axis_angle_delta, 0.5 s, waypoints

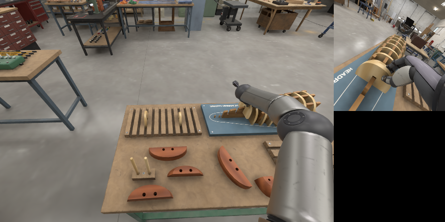R 641 -466 143, 34 -15 -93, -2 -99 15, 7, tips 12 30 104, 19 50 105, 5 49 104, -8 36 47. Base. Camera 132 -5 646, 69 -2 -72, -3 -100 0

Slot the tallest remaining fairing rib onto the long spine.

position: 0.0 -0.2 -0.7; rotation: 0.03 -0.67 0.74 0.5; gripper: 0.0; thumb: 0.2 1.4 -0.5; index: -0.1 -0.7 -0.2; middle: 0.0 -0.7 -0.3; ring: 0.0 0.0 0.0
base: 0.0 0.0 0.0
